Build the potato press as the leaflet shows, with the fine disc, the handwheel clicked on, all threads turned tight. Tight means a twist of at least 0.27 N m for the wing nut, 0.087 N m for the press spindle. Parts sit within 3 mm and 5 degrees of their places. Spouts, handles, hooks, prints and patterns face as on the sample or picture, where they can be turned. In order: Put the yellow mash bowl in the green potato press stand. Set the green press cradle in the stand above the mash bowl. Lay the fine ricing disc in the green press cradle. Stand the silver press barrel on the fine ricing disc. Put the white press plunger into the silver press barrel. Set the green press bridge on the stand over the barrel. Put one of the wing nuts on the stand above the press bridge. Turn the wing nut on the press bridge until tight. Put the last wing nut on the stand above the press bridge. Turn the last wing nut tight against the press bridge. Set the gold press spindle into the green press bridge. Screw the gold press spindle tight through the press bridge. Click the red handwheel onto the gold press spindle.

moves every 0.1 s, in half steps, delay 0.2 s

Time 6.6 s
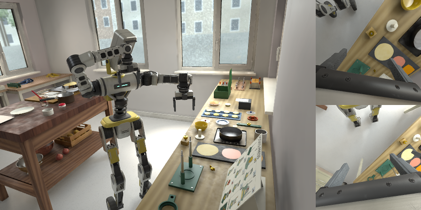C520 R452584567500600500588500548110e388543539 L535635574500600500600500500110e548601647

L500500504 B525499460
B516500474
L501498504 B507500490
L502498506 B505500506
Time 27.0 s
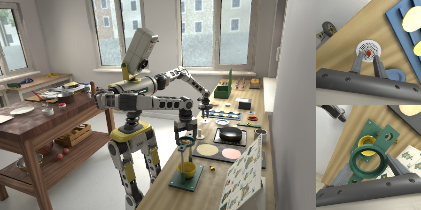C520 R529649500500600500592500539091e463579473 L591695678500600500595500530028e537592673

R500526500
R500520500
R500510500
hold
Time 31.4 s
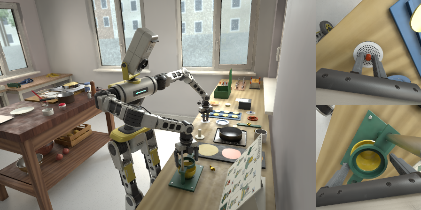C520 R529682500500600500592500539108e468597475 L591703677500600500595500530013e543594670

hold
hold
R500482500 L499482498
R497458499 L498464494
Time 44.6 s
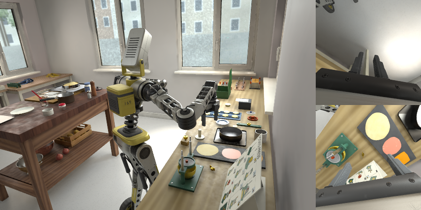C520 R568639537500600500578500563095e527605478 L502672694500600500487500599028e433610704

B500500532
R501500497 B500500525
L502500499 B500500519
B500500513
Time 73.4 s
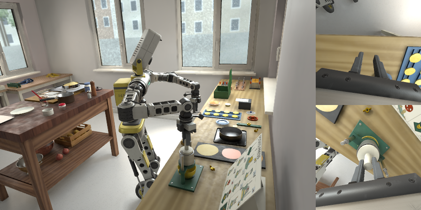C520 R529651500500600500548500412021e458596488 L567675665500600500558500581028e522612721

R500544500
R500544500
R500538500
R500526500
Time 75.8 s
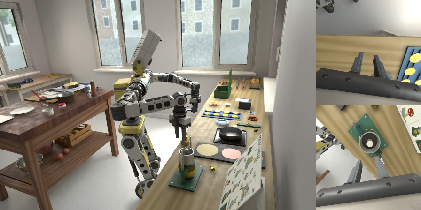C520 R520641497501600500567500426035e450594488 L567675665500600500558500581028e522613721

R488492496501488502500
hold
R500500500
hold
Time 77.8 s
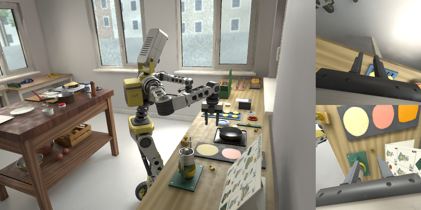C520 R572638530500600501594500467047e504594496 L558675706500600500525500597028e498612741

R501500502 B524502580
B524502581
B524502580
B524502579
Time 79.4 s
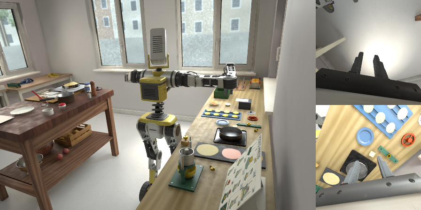C520 R631638659500600500588500547047e612594591 L492675768500600500445500584028e423612747

R501500497 L503500501
hold
L500498500
hold
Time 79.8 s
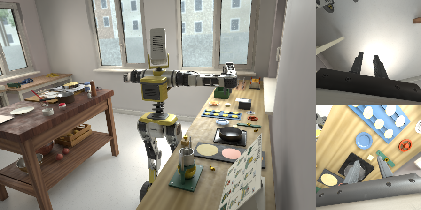C520 R632638663500600500587500549047e613594594 L491675769500600500444500583028e422612746

hold
hold
R520518490500490500500
R542538481500482500500
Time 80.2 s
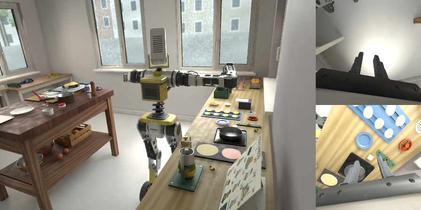C520 R632638662500600500587500549047e613594593 L490675769500600500444500583028e422612746

R560552472500476500500
R566558467500470500500
R570562465499468498500
R573562466501468497500
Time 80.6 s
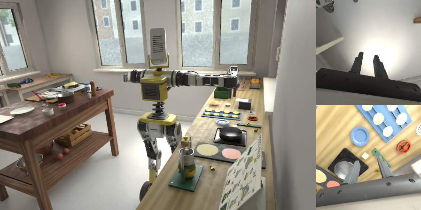C520 R641647658499600500579501561047e612594592 L490675769500600500444500583028e422612746

R571564467502468499500
R567568469500470500500
R562572471499472498500
R558576472499474498500
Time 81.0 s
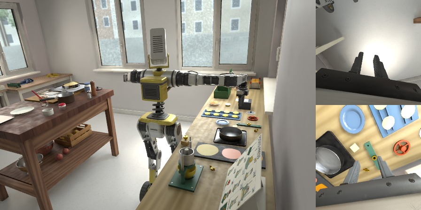C520 R657662650499600500562500578047e613594593 L490675769500600500444500583028e422612746

R549584478500476500500
R538586482500482500500
R523574488501490497500
R511558496501494497500
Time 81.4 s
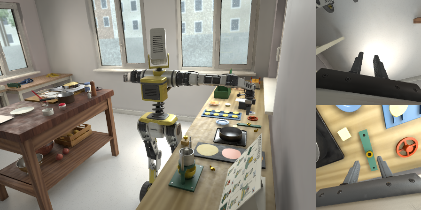C520 R669680644499600500546501589047e617596601 L490675769500600500444500583028e422612746

R502538499
R500522500
R500510500
hold
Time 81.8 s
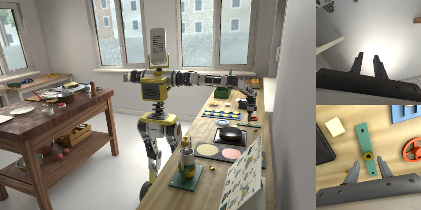C520 R671691643500600500543500590047e620600608 L490675769500600500444500583028e422612746

hold
R499510503
R499522503
R500532500
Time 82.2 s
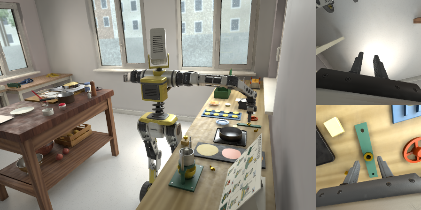C520 R671692643500600500543500590047e620600608 L490675769500600500444500583028e422612746

R500536500
R500534500
R500528500
R500520500
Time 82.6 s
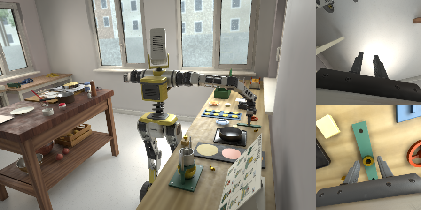C520 R671699643500600500543500590047e621603611 L490675769500600500444500583028e422612746

R498514501
R500506500
hold
R500500500
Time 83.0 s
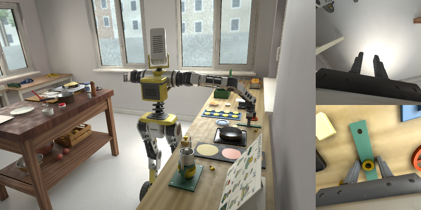C520 R671703643500600500543500590047e621605614 L490675769500600500444500583028e422612746

hold
R500500500498500501460
R500500500498500501460
R500500500500500500461
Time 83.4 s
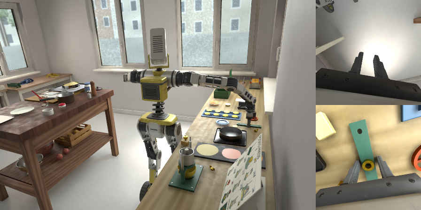C520 R671703643500600500543500590047e621605614 L490675769500600500444500583028e422612746

hold
hold
hold
R500484500
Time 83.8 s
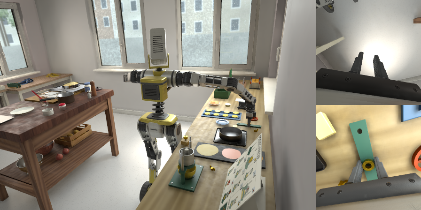C520 R671703643500600500543500590032e621606614 L490675769500600500444500583028e422612746

R498462501500502500500
R495434504500504500500
R487412510500506500500
R474406517500510500500
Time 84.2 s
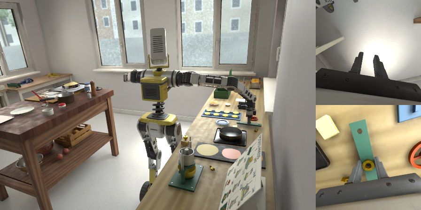C520 R671698643500600499544501590032e621604612 L491675769500600500444500583028e422612746

R463408521501516502500
R453414528501520502500
R446420532500522500500e484492466 Le500498500
R441424537500526500500
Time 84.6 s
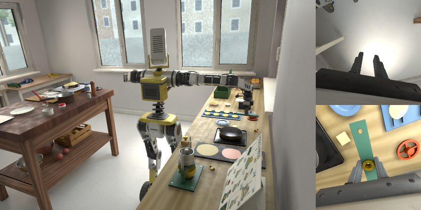C520 R665677647500600500552500585032e617596602 L490675769500600500444500583028e422612746

R438428540501528502500
R435434541501528502500
R431436543500528500500
R431436543500530500500
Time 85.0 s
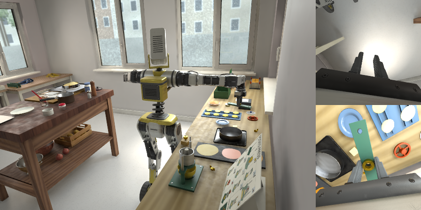C520 R651661656500600500568500573032e614595595 L490675769500600500444500583028e422612746

R431436543501530502500
R433440542501528502500
R438444540500526500500
R450454531501522502500
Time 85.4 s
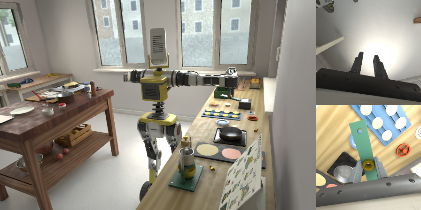C520 R636647665500600500583500556032e614594596 L490675769500600500444500583028e422612746

R464468523501516502500
R479482513
R493494505500502500500
hold
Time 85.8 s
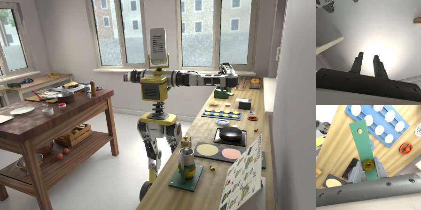C520 R626638671500600500590500544032e617595600 L490675769500600500444500583028e422612746

hold
hold
hold
B496500494
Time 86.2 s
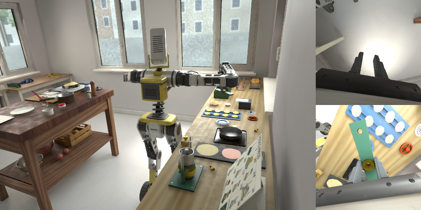C520 R626638671500600500590500543032e617595601 L490675769500600500444500583028e422612746

B488500485
B479500474
R500496494 L501498497 B471501464
B464502455
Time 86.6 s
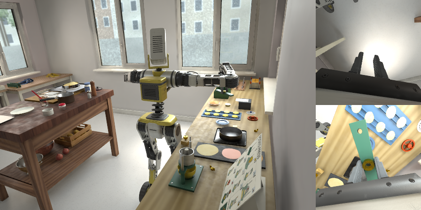C520 R626638665500600500591500541032e615595596 L493675767500600500446500584028e423612746

R499498498 B457502447
L499498498 B451502439
R499498496500502500500 B447503433
R499498496 B444504428
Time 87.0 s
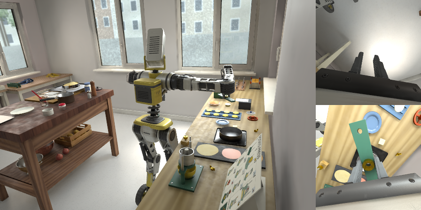C520 R619638630500600500596500527032e600595567 L503675750500600500460500591028e431612741

L500500500 B441505425
B439505423
B439504423
B440504424
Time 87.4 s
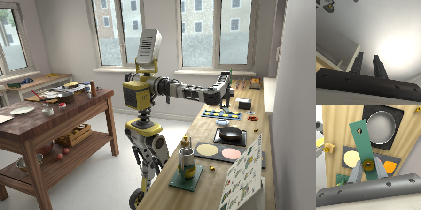C520 R599638579500600500600500503032e568595524 L514675723500600500481500598028e441612731

B442504426
B445504430
B449503436
B455503443
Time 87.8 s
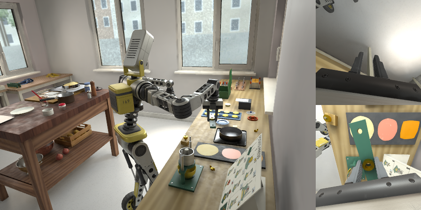C520 R567638534500600500598500480032e523595487 L518675694500600500504500600028e449612718

B461502451
R501498504 L499502503 B468501459
B476500468
B484500479
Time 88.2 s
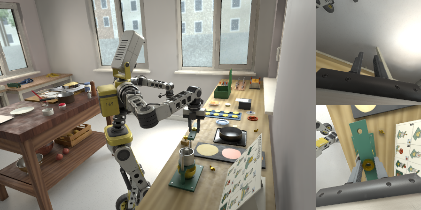C520 R538638506500600500593500464032e484595466 L516675672500600500521500598028e452612707

R503500503 L501502504 B492500490
R503500503498498501500
hold
L500500500
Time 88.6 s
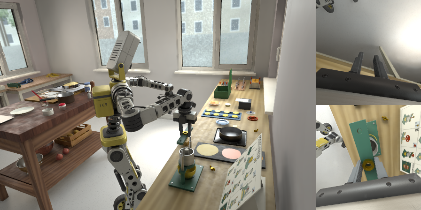C520 R528638499500600500591500459032e468595460 L515675666500600500527500596028e453612703

hold
hold
hold
R501516502
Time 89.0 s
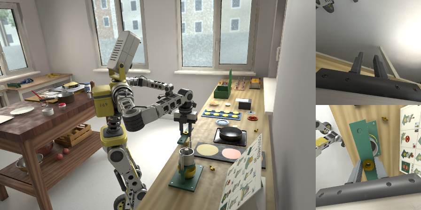C520 R528638499500600499592500460032e469595460 L515675666500600500526500596028e453612703

R501534504
R501538504
R501530504
R501516502
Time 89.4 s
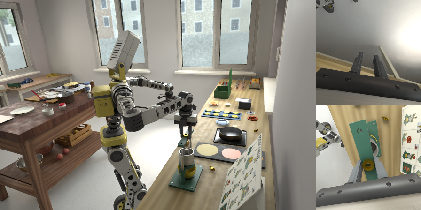C520 R529643499500600499592500460032e469595460 L515675666500600500526500596028e453612703

hold
hold
hold
R500502500
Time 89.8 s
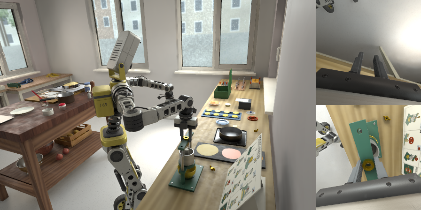C520 R529647500500600499592500460032e469595460 L515675666500600500526500596028e453612703

R501508502503500501500
R501512502
R500514500
R498518501
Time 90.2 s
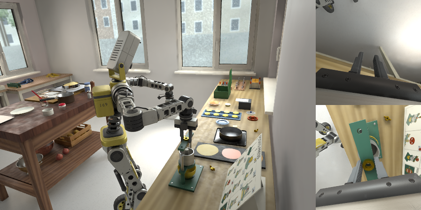C520 R529648500499600501592501460032e469595460 L515675666500600500526500596028e453612703

R498522501
R500528500
R500528500
R500520500
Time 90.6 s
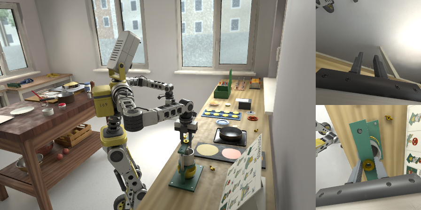C520 R529653500499600501592501460032e469595460 L515675666500600500526500596028e453612703

R500510500
hold
hold
hold
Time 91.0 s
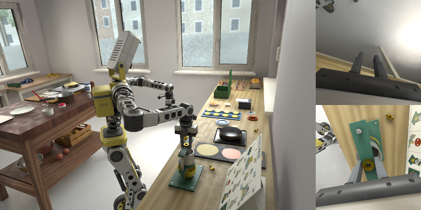C520 R529657500499600501592501460032e469595460 L515675666500600500526500596028e453612703

R500500500500500500514
hold
hold
hold
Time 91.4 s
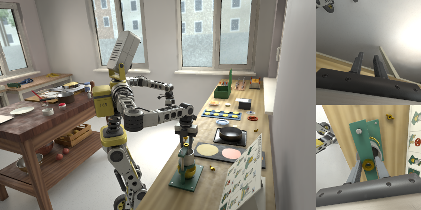C520 R529657500499600501592501460046e469595460 L515675666500600500526500596028e453612703

hold
hold
R500482500
R503460501500498500500
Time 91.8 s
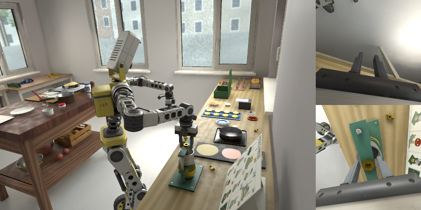C520 R529657500499600501592501460046e469595460 L515675666500600500526500596028e453612703

R517440504500488500500
R535436512500474500500
R564472519500456500500
R586514526500440500486
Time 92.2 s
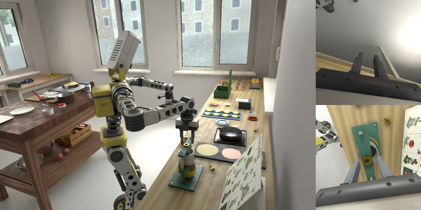C520 R531647501500600501594501466046e470595461 L515675666500600500526500596028e453612703

R592542530500436500500
R587558528499438498500
R579572524499444498500e563518544
R568582520499452498500
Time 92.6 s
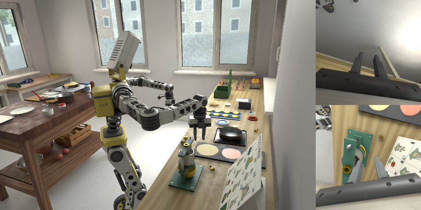C520 R549651506499600501600501509032e486598468 L515675666500600500526500596028e453612703

R556590516499462498500
R541600511499470498500
R529604508501478497500
R517604504501486497500
